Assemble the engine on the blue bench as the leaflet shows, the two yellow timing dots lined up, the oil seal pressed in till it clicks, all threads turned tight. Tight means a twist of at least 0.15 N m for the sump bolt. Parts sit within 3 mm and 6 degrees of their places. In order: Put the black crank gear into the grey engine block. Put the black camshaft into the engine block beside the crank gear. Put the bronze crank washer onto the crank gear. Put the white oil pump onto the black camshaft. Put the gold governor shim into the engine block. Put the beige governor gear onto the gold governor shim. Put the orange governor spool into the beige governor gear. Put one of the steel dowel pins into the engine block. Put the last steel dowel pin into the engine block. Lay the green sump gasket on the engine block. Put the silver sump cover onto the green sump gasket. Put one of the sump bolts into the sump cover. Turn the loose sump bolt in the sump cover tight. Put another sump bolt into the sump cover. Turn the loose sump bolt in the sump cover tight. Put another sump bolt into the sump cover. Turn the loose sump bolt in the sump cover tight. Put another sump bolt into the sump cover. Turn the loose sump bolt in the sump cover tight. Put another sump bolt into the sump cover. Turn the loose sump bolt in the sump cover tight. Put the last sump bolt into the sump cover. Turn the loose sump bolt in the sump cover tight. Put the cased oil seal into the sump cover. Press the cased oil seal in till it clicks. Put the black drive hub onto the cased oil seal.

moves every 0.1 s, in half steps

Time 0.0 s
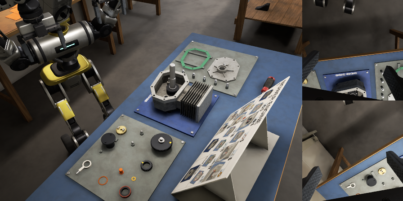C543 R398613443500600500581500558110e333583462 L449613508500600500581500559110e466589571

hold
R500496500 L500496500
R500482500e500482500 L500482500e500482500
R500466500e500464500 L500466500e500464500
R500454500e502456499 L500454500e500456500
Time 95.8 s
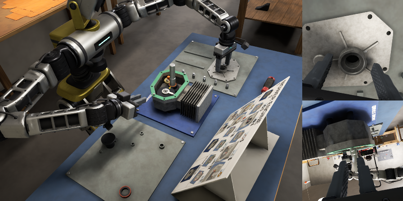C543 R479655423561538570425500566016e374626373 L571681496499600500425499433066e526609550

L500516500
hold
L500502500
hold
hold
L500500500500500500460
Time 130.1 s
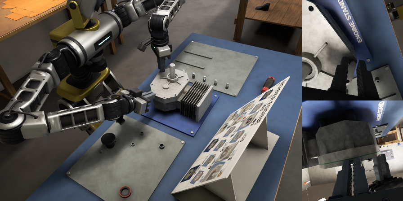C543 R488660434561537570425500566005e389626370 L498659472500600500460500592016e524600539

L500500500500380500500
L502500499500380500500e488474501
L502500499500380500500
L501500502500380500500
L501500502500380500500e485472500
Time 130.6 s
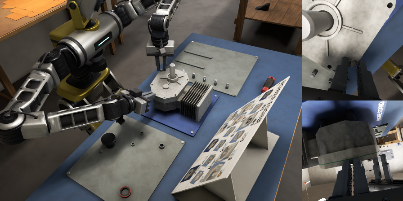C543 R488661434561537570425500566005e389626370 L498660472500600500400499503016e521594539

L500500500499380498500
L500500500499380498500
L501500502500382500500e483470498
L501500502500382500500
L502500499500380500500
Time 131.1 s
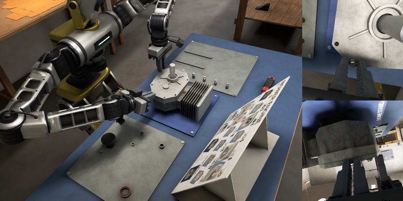C543 R488661434561537569425500566005e389626370 L498659472500600500453500411016e516585539

L500500500500380500500e476466496
L500500500500380500500
L501500502500398500500
L502500501500444500500
hold
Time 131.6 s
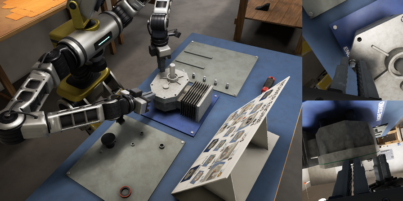C543 R488661434561537570425500566005e389626370 L498659472500600500532500405016e511578538

hold
L500500500500502500484
hold
L500500500500500500500
hold
L500500500500502500500
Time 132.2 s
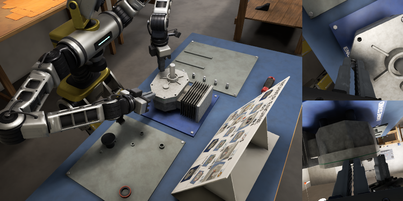C543 R488661434561537569425500566005e389626370 L498659472500600500532500405009e511578538

L500500500500526500500
L500500500500558500500
L500500500500588500500
L500500500500608500500e520528505
L500500500501616502500
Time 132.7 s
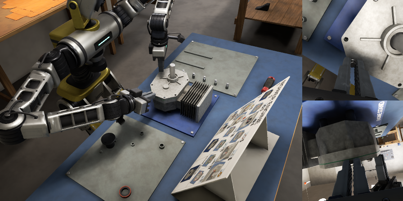C543 R488661434561537570425500566005e388626370 L498659472501600500472500404009e515583538

L501500502501620502500
L501500502501620502500e519528503
L501500502500620500500
L501500502500620500500
L501500502501620502500
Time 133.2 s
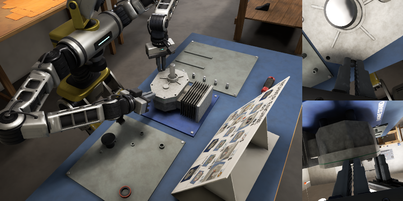C543 R488661434561537570425500566005e389626370 L498659472500600500401501484009e520592539

L502500501501620502500e511524503
L502500501501620502500
L502500501500618500500
L502500501500618500500e511524501
L502500501500620500500
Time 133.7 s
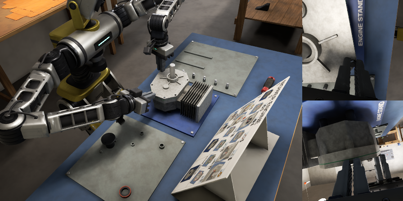C543 R488661434561537570425500566005e389626370 L498660472500600500442500582009e523599539

L502500501500620500500e508520500
L504500501500620500500
L504500501500620500500
R503504505 L504500501500620500500e506520498
L504500501500620500500
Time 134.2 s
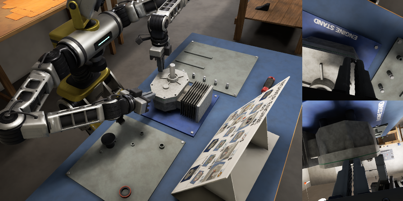C543 R488661434561537570425500566005e389626370 L498660472500600500549500587009e525605539

L504500499500620500500
L504500499500618500500e505518497
L502500499500618500500
R502502506 L502500499500616500500e503514497
L502500499500580500500
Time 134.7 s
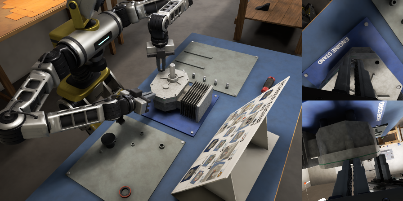C543 R488661434561537570425500566005e389626370 L498660472500600500600500495009e527610538

L502500499500534500500
hold
hold
L502500499500498500510
L502500499500498500507
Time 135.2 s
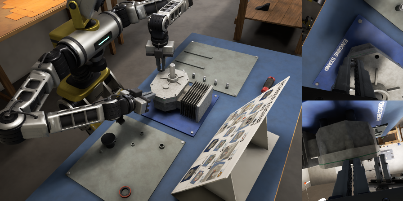C543 R488661434561537569425500566005e389626370 L498660472500600500598500480019e527611538

L500502500500496500500
L500502500500474500500
L500500500500442500500
L500500500500412500500e497482503
L501500502500392500500
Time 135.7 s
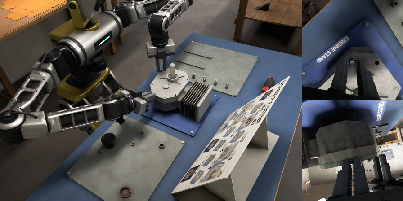C543 R488661434561537570425500566005e389626370 L498660472500600500598500520016e526609538

L501500502500382500500
L500500500500380500500e495480503
L500500500500380500500
L500498500499380498500
L500500500498380501500e491474505
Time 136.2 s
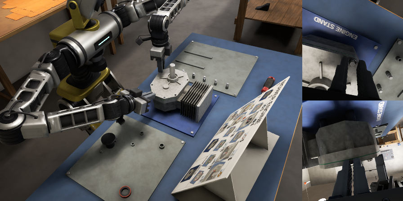C543 R488661434561537570425500566005e389626370 L498660472500600501526499597016e525604538

L501500502498380501500
L502500501500380500500
L502500499500380500500
L500500500500380500500e490474501
L500500500500382500500
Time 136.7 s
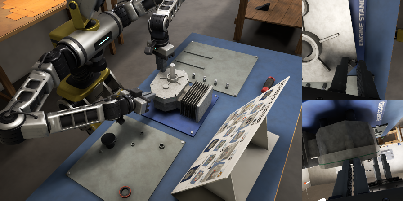C543 R488661434561537570425500566005e389626370 L498660472500600500424500565016e523597539

L501500502500382500500
L502500499500380500500e486472502
L500500500499380498500
L500498500499380498500
L501500502500380500500
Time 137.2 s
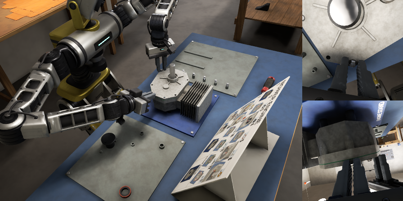C543 R488661434561537570425500566005e389626370 L498660472500600500408500460016e519590539

L502500501500380500500e483468498
L500500500500380500500
L500500500500380500500
L501500502500380500500e474468497
L500498500500384500500
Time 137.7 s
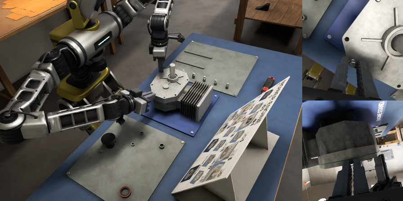C543 R488661434561537570425500566005e388626370 L498660472500600500497500400016e514582538

L500498500500420500500
L502500501500468500500
hold
hold
L500502500500500500484
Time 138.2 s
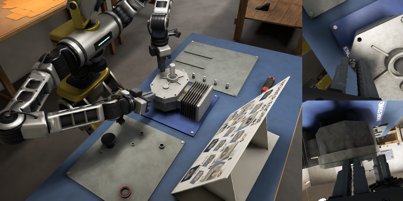C543 R488661434561537570425500566005e388626370 L498659472500600500532500405016e511579538

hold
hold
hold
L500500500500504500500
L500500500500528500500
L500500500500558500500
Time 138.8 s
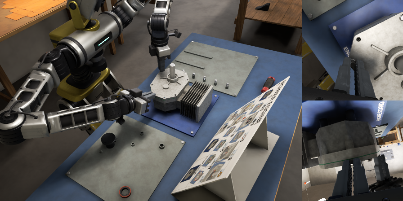C543 R488661434561537570425500566005e388626370 L498659472500600500524500403009e512580538

L500500500500586500500
L500500500500606500500e522526504
L500500500500616500500
L501500502501618502500
L501500502501618502500e518530504
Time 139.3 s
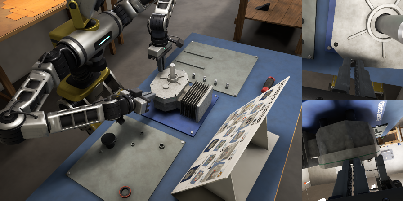C543 R488661434561537570425500566005e389626370 L498659472500600500434500425009e518587539

L501500502500618500500
L501500502500618500500
L501500502500618500500e513526501
L501500502501618502500
L503500503501620502500
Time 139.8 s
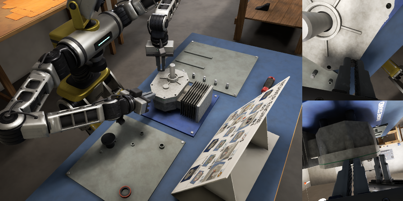C543 R488661434561537570425500566005e389626370 L498659471500600500403500526009e522595539

L503500503500620500500e510524499
L503500503500618500500
L502502501500618500500
L504502501500618500500e508520498
L504502501500618500500
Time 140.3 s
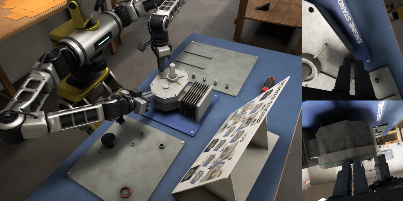C543 R488661434561537570425500566005e389626370 L498660472499600500481500598009e524602539

R503504505 L504502501499618498500
L504502501499618498500e506518498
L504502501500618500500
R502502506 L504502499500604500500
L504502499500586500500
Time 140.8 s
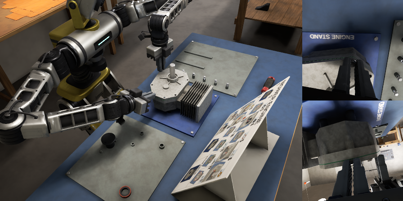C543 R488661434561537570425500566005e389626370 L498660472500600500576500565009e526607538

L504502499500570500500
L504502499499558498500e500502500
L502500499499550498500
L502500499500542500500
L502500499500538500500
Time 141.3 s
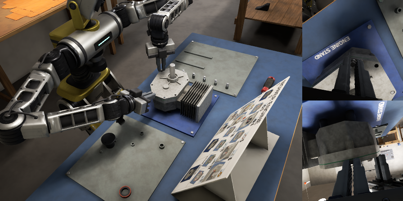C543 R488661434561537570425500566005e388626370 L498660472500600501598500518009e526609538

L502500499500536500500
L502500499500532500500
L502500499500530500500
L502500499500530500500
L502500499498528501500
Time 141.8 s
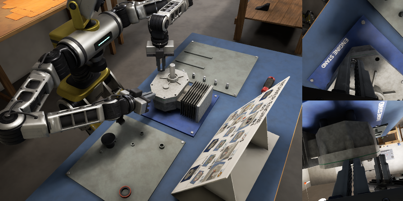C543 R488661434561537570425500566005e388626370 L498660472500600501599500489009e527611537

L502500499498520499500
hold
hold
L502500501500500500515
hold
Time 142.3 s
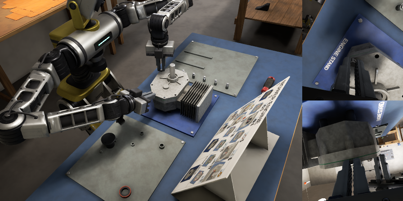C543 R488661434561537570425500566005e388626370 L498660472500600500598500481018e527611538

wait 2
L500502500
hold
L500500500
L501486502500496500500
L503468503500488500500
L513468509500462500500e493472514
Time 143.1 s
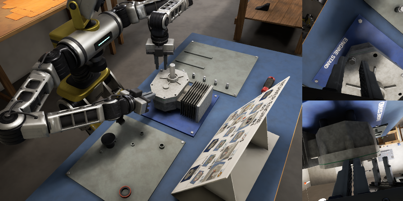C543 R488661434561537570425500566005e388626370 L498656472500600500599500484024e527610538

L522480519500432500500
L525496524500414500500
L525510524500406500500
L527516524500404500500
L530516525500404500500e497498534
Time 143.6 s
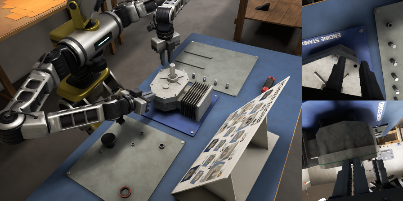C543 R488661434561537570425500566005e388626370 L505656478500600500581500558024e526607546

L530518525500404500500e495496535
L528518526500404500500e494498533
L527518524500404500500e496502532
L527516524500402500500e496502530
L528518526500402500500e494504531
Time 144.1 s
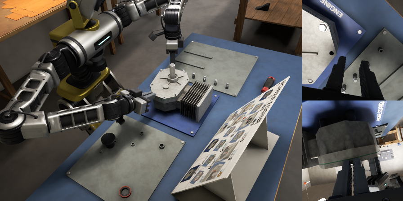C543 R488661434561537570425500566005e389626370 L512660484500600500504500600024e524607555

L528518526500404500500e494504531
L528518526500404500500e493504529
L527516524500404500500e493504529
L529516523500404500500e493506529
L530518525499404498500e494508522
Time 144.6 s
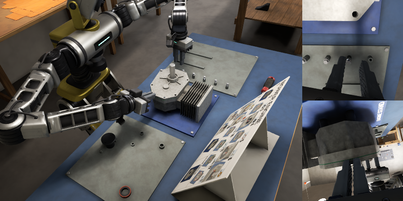C543 R488661434561537570425500566005e388626370 L519665491499600500424500565024e523608563

L525524524499408498500e494508522
L522532521500416500500e495510520
L517536516500442500500
L511538510500468500500
L503526503
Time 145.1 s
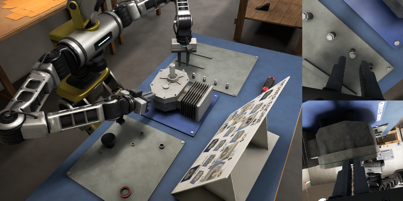C543 R488661434561537570425500566005e388626370 L525674496500600500400500507024e522612568

hold
L500502500500500500500
hold
hold
L500510500
L499522498
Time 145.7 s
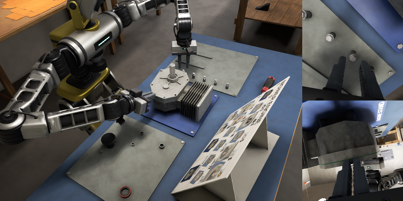C543 R488661434561537570425500566005e388626370 L525676496500600500400500505024e522612568

L499526498
L500524500
L500514500
hold
hold
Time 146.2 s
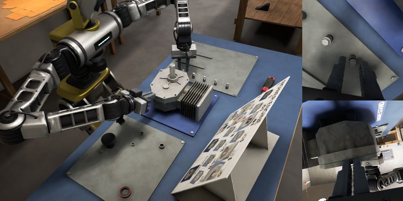C543 R488661434561537570425500566005e388626370 L524680496500600500400500505024e523614567

L502500501500500500476
hold
L500500500
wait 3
L501494502
L501476502
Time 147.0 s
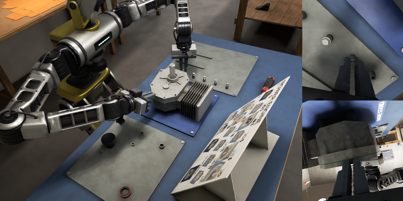C543 R488661434561537570425500566005e388626370 L524680496500600500400500505009e522614567

L502454499500498500500
L501428498
L501412489500490500500e494460491
L499408473500470500500e497452474
L498416455500448500500e502452454
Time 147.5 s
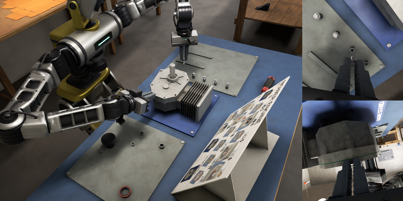C543 R488661434561537570425500566005e388626370 L525660493500600500400500494009e521606565

L499438436501428502500e503452435
L500460423500414500500e504458420
L499480418500408500500e501466417
L499492418500406500500
L499498418500406500500
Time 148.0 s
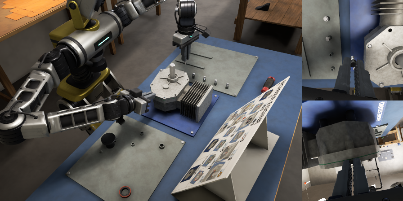C543 R488661434561537570425500566005e389626370 L524650473499600501433500425009e522595544

L497500418499406498500
R502502508 L493500419499406498500
L487500421499406498500
R502502506 L477500423498406501500
L470500425498406501500
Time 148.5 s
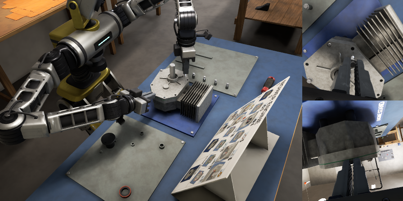C543 R488661434561537569425500566005e389626370 L521650450499600501515501401009e517591522

L462500427499406498500
L457500433499410498500e459482430
L461500440500420500500e459486440
L469504452498436501500
L480516470498458501500
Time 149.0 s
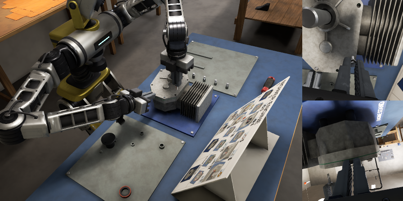C543 R488661434561537570425500566005e389626370 L511650433500600500580500440009e507588505

L490520484500478500500
R504502507 L498512494500492500500
hold
R502502506
hold
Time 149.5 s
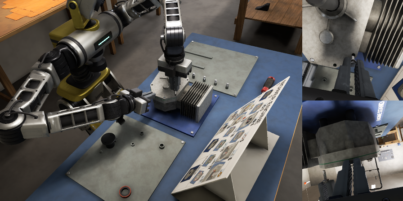C543 R488661434561537570425500566005e389626370 L509653431500600500586500448009e507589503

L500500500
L500502500
L502510501
L502518501
L502524501
L501524502
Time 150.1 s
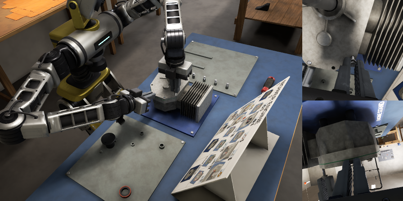C543 R488661434561537570425500566005e389626370 L510656431500600500585500448009e507590502

L501520502
L502514499
hold
hold
L502502499500548500500
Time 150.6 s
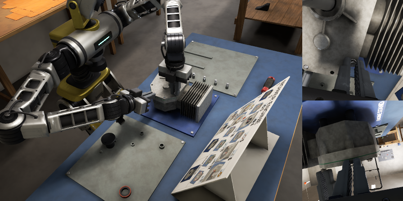C543 R488661434561537569425500566005e389626370 L510659431500600500585500448009e508591502

L502502499500596500500
L502502499500614500500
L502502499498616501500
L502502499498618501500
L502502499500618500500
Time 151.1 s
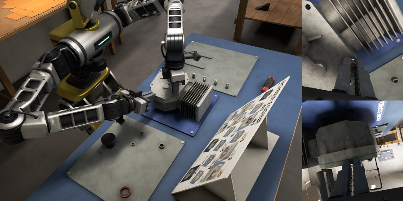C543 R488661434561537569425500566005e389626370 L510659431500600500502500400009e512597503

L502502499500616500500
L502502499500616500500
L502502499498618501500
L502502499498618501500
L502502499500616500500e504512501
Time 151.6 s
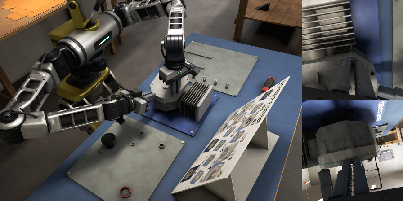C543 R488661434561537569425500566005e389626370 L510659431500600500412500452009e514602503

L502502499500616500500
L502502499500616500500
L502502499500616500500
L502502499498616501500
L502500499498616501500
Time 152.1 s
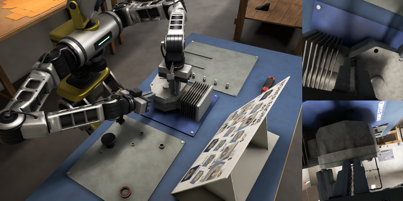C543 R488661434561537569425500566005e389626370 L510659431500600500417500555009e515606503

L502500499500616500500
L502500499500616500500
L502500499500616500500
L502500499500616500500
L502500499500616500500e500502500
